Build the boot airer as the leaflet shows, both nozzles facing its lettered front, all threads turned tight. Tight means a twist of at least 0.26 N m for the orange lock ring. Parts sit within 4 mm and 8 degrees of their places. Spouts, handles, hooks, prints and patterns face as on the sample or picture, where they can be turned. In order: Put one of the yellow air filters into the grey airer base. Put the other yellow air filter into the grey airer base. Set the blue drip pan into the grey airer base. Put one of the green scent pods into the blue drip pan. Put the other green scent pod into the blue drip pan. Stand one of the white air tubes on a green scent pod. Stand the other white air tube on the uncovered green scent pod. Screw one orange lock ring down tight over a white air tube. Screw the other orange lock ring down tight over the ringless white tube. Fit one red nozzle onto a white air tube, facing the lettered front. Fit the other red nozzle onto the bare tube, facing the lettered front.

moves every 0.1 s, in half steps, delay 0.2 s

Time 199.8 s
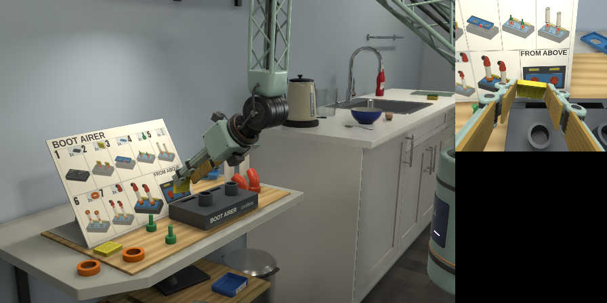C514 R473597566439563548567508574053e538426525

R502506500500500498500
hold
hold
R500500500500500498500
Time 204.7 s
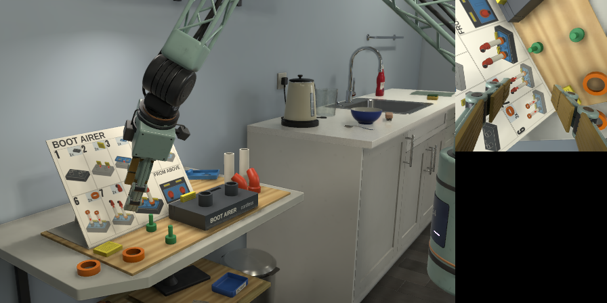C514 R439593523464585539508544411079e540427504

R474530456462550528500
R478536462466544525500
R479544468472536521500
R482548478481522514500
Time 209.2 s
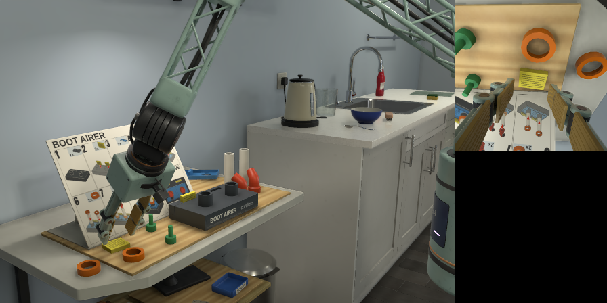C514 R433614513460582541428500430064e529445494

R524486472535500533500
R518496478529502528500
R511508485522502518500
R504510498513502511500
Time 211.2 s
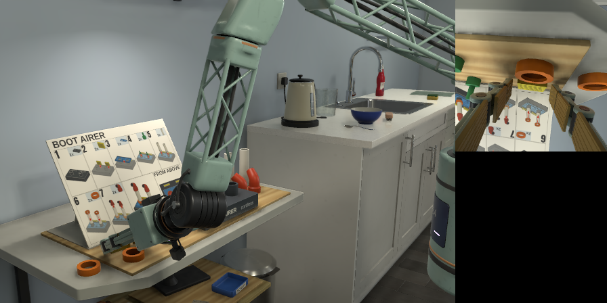C514 R436620510440550563428500431070e524467472

hold
hold
hold
hold
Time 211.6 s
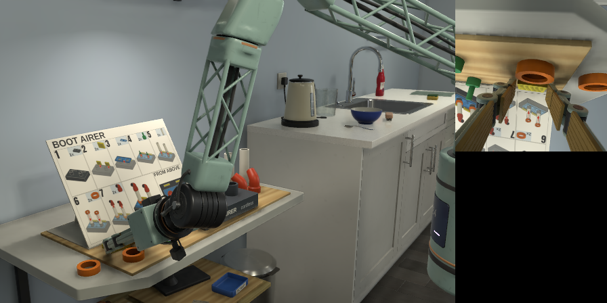C514 R436621510440550563428500431054e524468472

R500500500500500500495
hold
hold
R502476502
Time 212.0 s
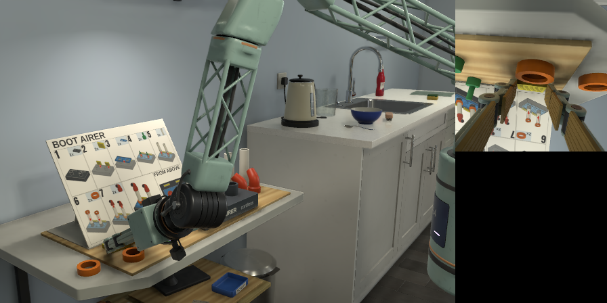C514 R436621510440550563428500431053e524468472

R505452508502498498500
R518434524507492487500
R530430543514484477500
R539438555521470464500
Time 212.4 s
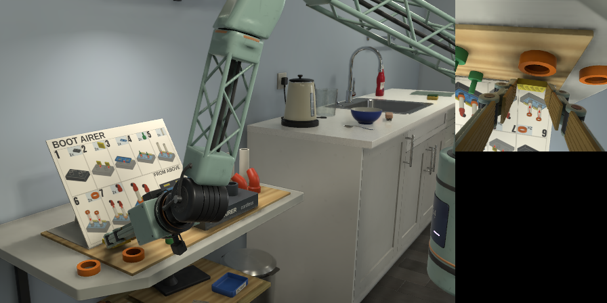C514 R437616511440550563428501430053e526463473

R539452557528460453500
R539464557532456449500
R539468555532454449500
R539472557534452451500
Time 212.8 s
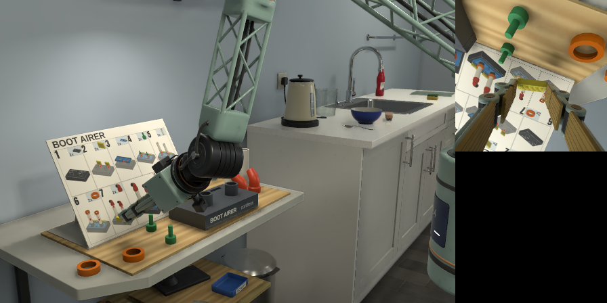C514 R444603521440556557449528419053e532444485

R539474559534452451500
R541476559534450453500
R543478558532448455500
R544480560532448457500
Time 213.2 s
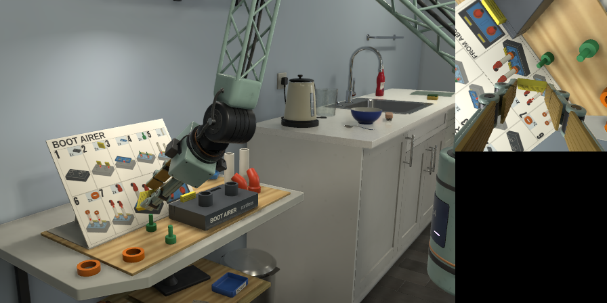C514 R453596534442564550497560420053e538430499

R544482562534448457500
R544484562534446459500
R544486562532446459500
R546488564533444461500
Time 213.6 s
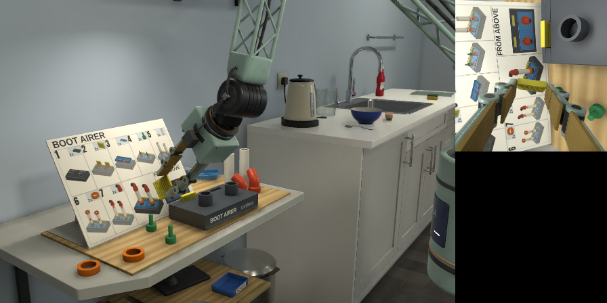C514 R463592547445571544547570447053e545419514

R546490564533444461500
R546492564533442463500
R546494564533442463500
R546498564531442465500
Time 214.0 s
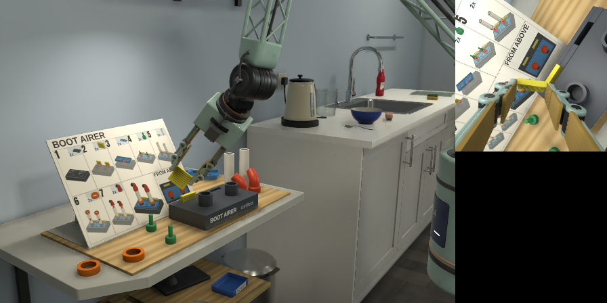C514 R473589560448576539581559493053e551412528

R546504564531442463500
R546508564529440465500
R546516564527442465500
R546528562523452470500
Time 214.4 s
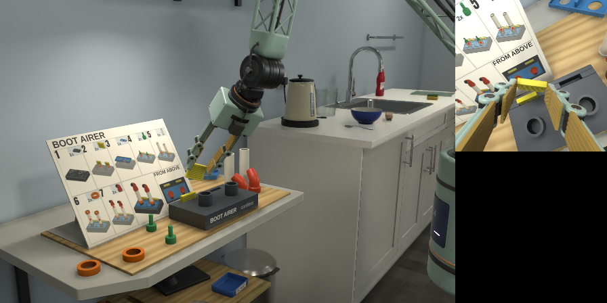C514 R483589574452581535585531543053e557407541

R539540553516464474500
R525544534510480481500
R514538517505494489500
R504524504502500496500
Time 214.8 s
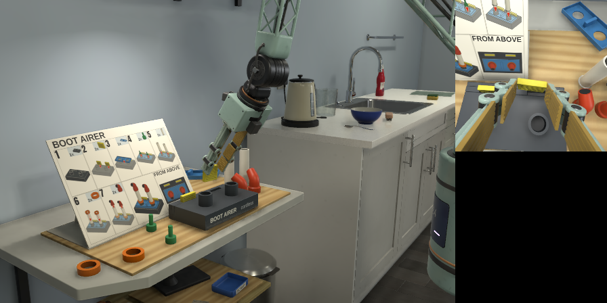C514 R492594588458585531566504575053e558408554

hold
hold
hold
hold
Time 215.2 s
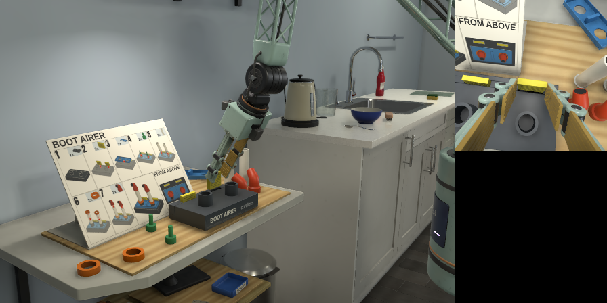C514 R494600590461587532563500577053e554412556

R500500502
R500502502
R500508502
R500510500
R500512500
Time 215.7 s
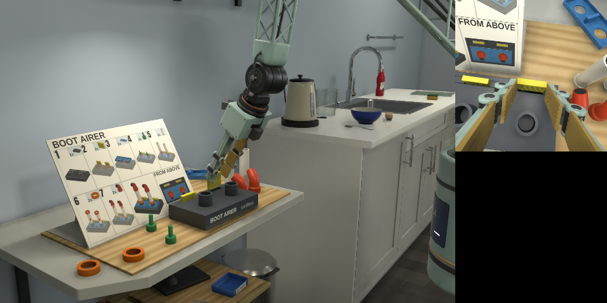C514 R494600590461587532563500577053e554412556

R500510500
R500510500498500502500
R500500500500500500500
R500500500498500498500
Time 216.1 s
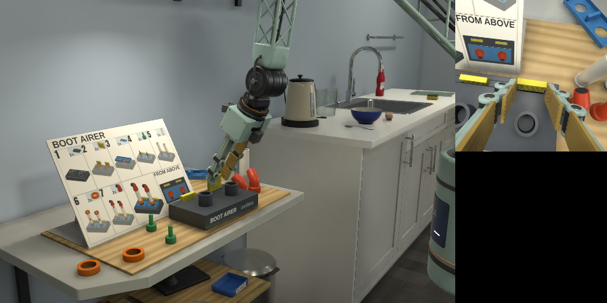C514 R494602590461586532563500577053e553414556

hold
hold
hold
hold
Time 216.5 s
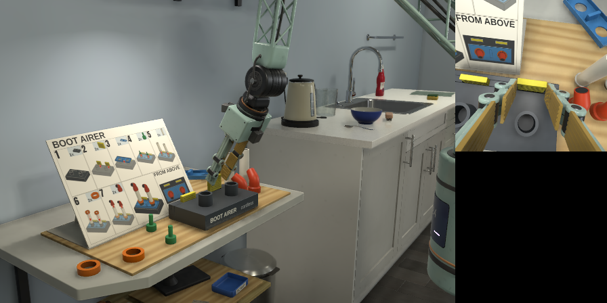C514 R494602590462587532564500577053e553413556

hold
R500498500498500502500
R498496500
R498500500498500502500
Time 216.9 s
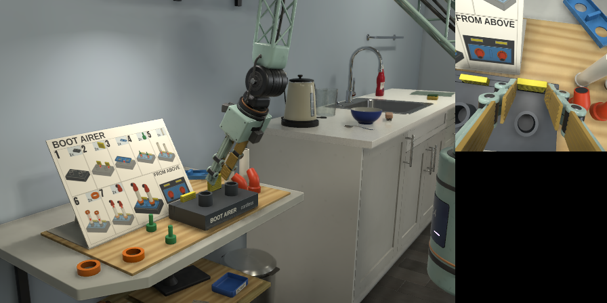C514 R494602590462587532564500577053e553413556

R500508500
R500512500
R500510500
R500512500
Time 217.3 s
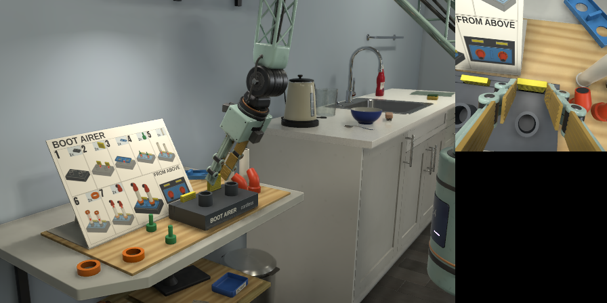C514 R494602590460586531564502577053e553414557

R500512500
R500512500
R500510500
R500512500
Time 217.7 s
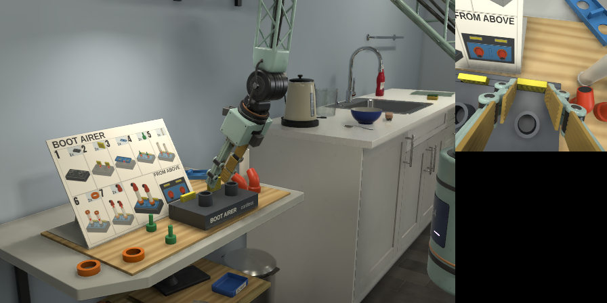C514 R494605590460586531564502577053e551416558

R500512500
R500510500
R500508500
hold
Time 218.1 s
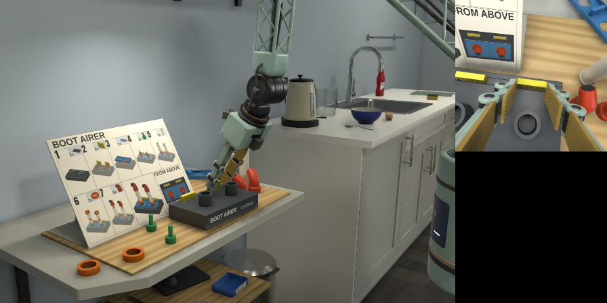C514 R494607590460586531564502577053e549418558

hold
hold
hold
hold
hold
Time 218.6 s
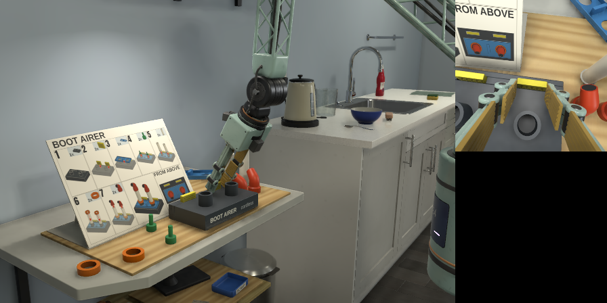C514 R494608590460586531563502577053e548419558

R500502498
hold
hold
R500500500
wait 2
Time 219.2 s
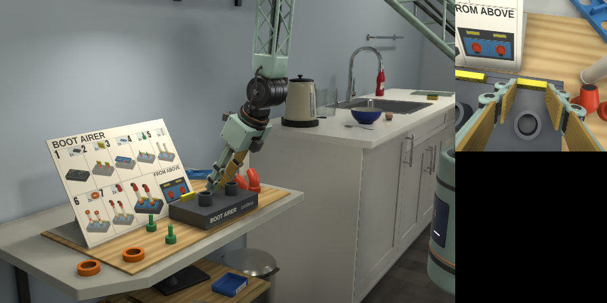C514 R494608590460586531564501577053e548419558

hold
R500500500500500500512
hold
hold
hold
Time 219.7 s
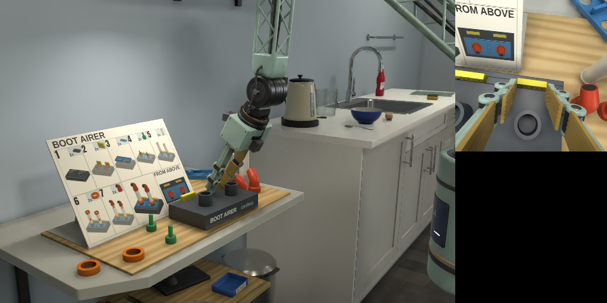C514 R494608590460586531563502577053e548419558

hold
hold
R504478498
R506454497
R501430512502504504500
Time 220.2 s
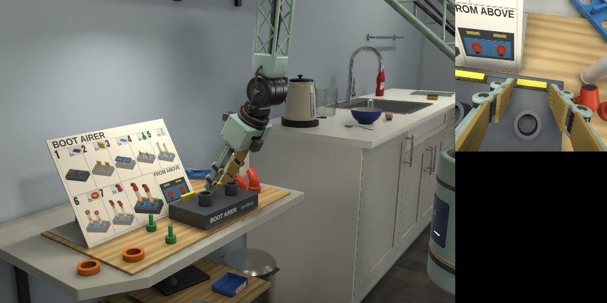C514 R494608590460586531563502577066e548419558

R491424535503510508500
R477430558503518506500
R466442573502526504500
R459460582500528504500
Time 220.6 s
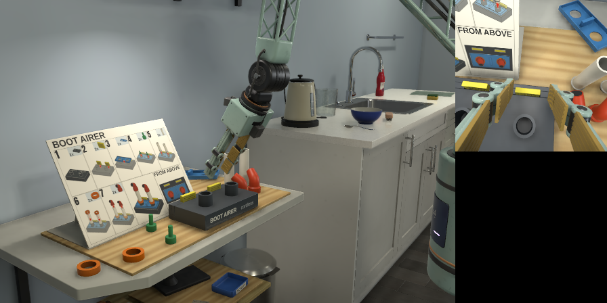C514 R494595593459585533566503575065e558409557

R460468586501530506478
R458476590499532506500
R456486588499532506500
R458492590501530506500
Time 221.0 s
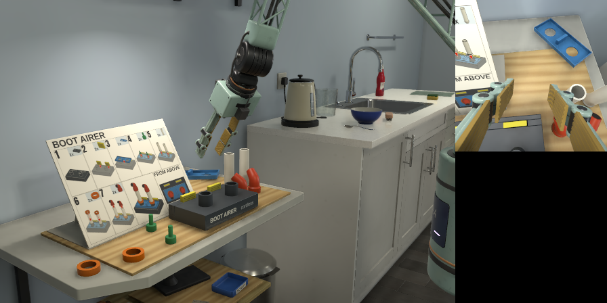C514 R486585610463584540580506560065e563406561

R458496590502530504500
R458504592502532504500
R456510592502532502500
R460520590504532500500
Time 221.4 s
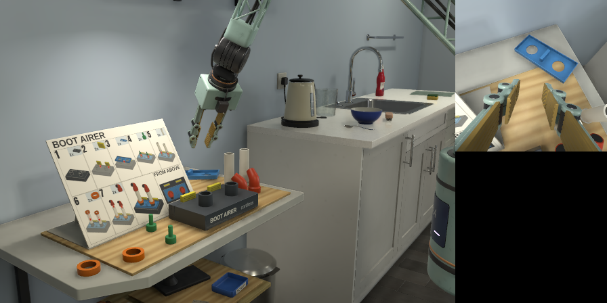C514 R477583629471584546591509540044e559411568

R462530588504532496500
R465544583501534492500
R471556579499536490500
R480566566497532488500
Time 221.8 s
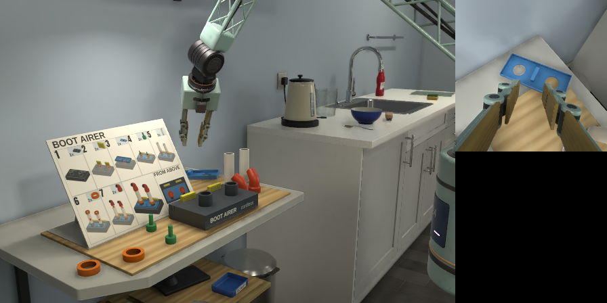C514 R468587649485585551598508517044e550423577

R487570551495524488500
R493564535497514492500
R498552522502506498500
R503528510504502500500
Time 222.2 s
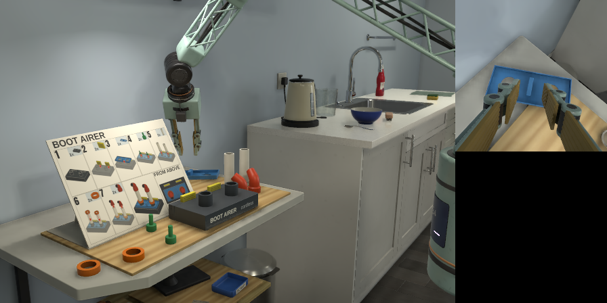C514 R464600663505588547600498493044e538445587

R502510504
hold
hold
R500512502500500500486
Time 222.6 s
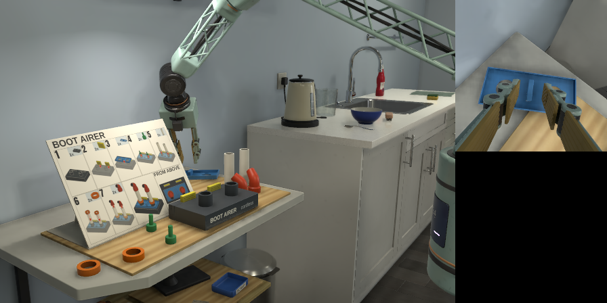C514 R463607666509588547599496489044e534452589

R501524506
R501542512
R503548514
R503542510502500502500
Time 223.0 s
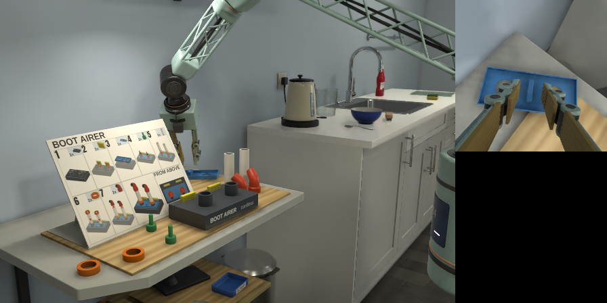C514 R463609666509588547599496489036e534454590

R503530506
R500518504
R500512504
R500506502
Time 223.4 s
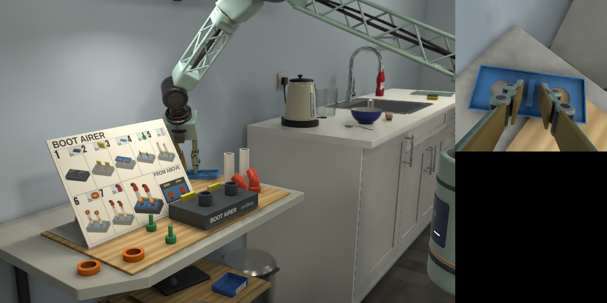C514 R464618669509588547599496489030e532460592

hold
hold
R500500500500500500479
hold
hold
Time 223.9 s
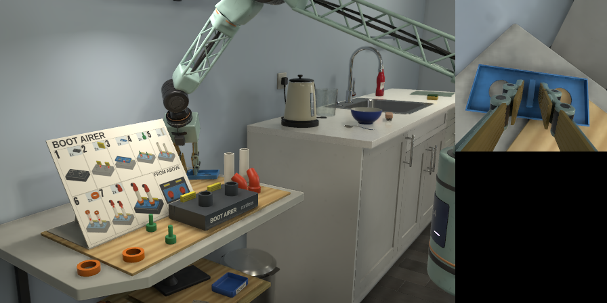C514 R464620669508588548599496489030e531461593

hold
hold
R500500500500500500496
hold
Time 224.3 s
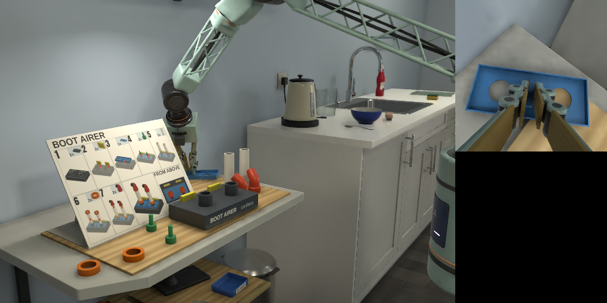C514 R464620669508588548599496489011e531461593

hold
R500474500
R502446498
R507416493
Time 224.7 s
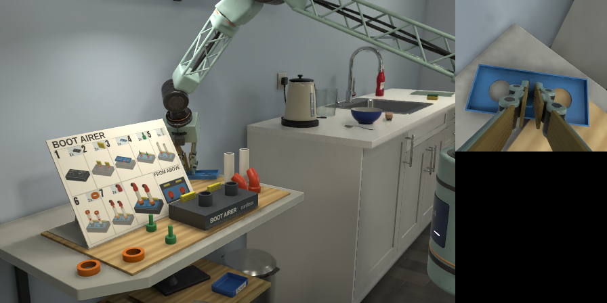C514 R464620669509588548599496489010e531461593

R513402493500498498500
R523394486500494498500
R532396477500488498500
R543404468500482498500
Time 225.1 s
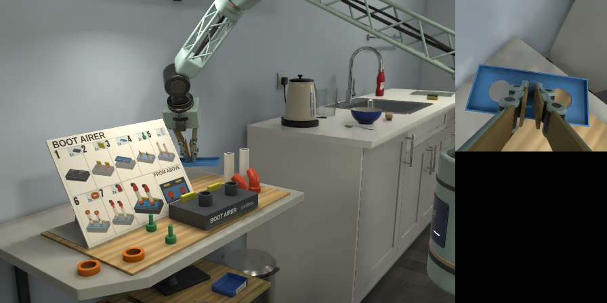C514 R466604668507587548600497491010e537449590

R551412459498478498500
R557422447498476498500
R561436436498474498500
R564452426498474498500
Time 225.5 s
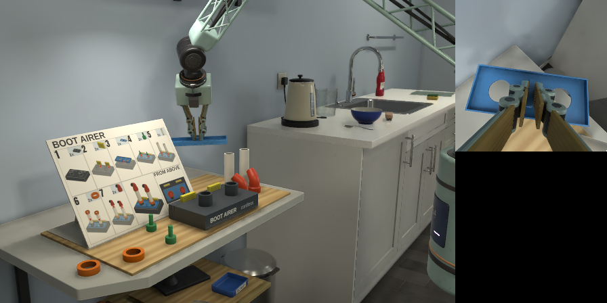C514 R474583662500587550600498505010e550427583

R565464420498476498500
R560478410498476496500
R554490405498476496500
R545502402498476496500
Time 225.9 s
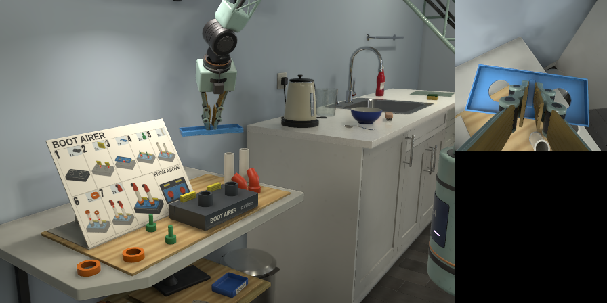C514 R488571646488586549597499525010e566407573

R539512398496474496500
R531522397496474498500
R525528399496476498500
R515532400498476498500
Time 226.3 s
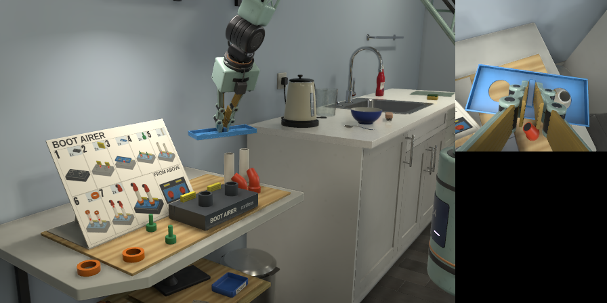C514 R497570624479586546590499544010e574398563

R509536403498476498500
R501540403496476498500
R497544404496474500500
R489548405496474500500
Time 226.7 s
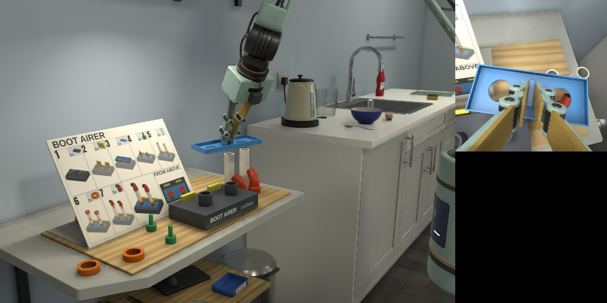C514 R501576603471586542581498559010e573396554

R481552405496476500500
R478554414498480500500
R477552428498486500500
R483546449496492500500
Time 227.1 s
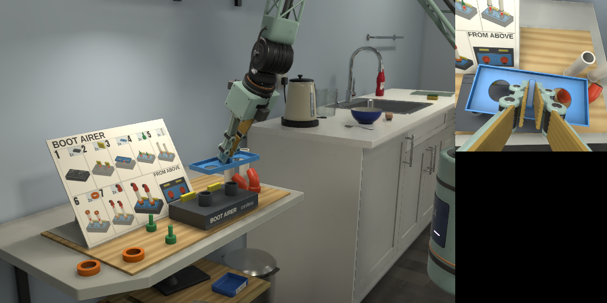C514 R499586582464586536569499573010e565401546

R487536471
R493520489
hold
hold
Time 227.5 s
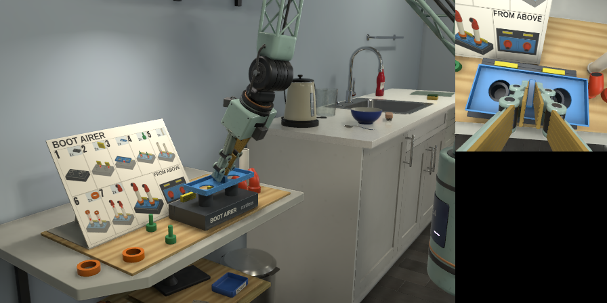C514 R495596571462586533564499577010e556408540

hold
R498504500500498500500
R498506500498498502500
R498508500
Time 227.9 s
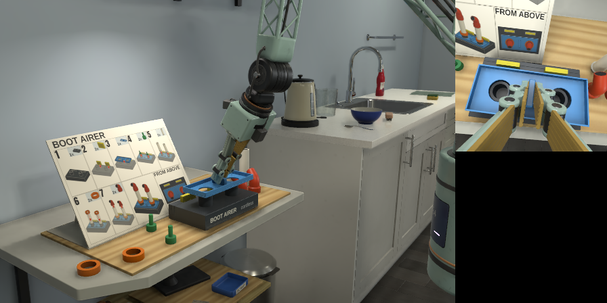C514 R495596570461586532564500577010e555408540

R500508500
R500510500
R500512500
R500510500
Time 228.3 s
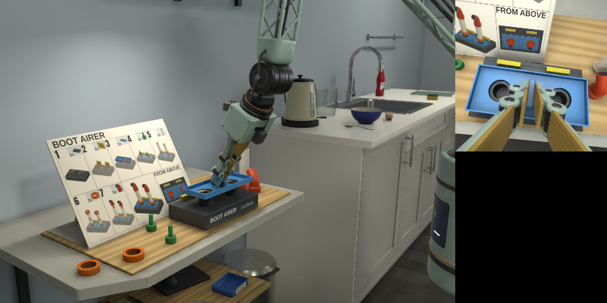C514 R495598570460586531563501578010e554410541

R500510500
R500510500
R500512500
R500512500
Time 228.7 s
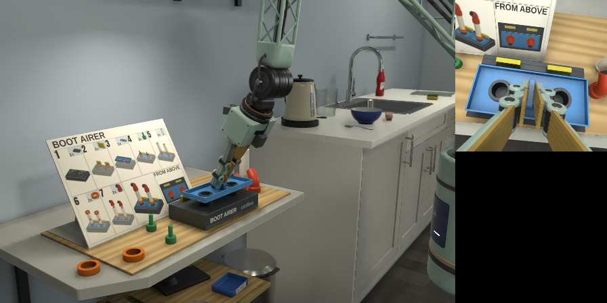C514 R495601570460586531563501578010e552412541

R500512500
R500510500
R500510500
R500510500
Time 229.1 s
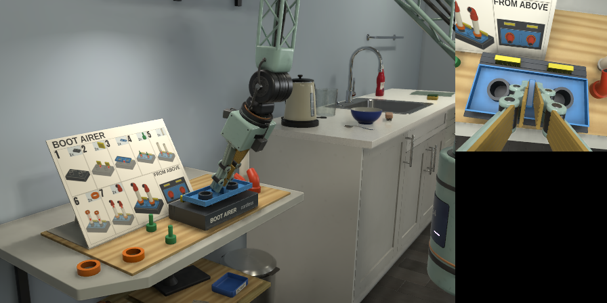C514 R495603570460586531563501578010e549414542

R500512500
R500512500
R500510500
R500508500
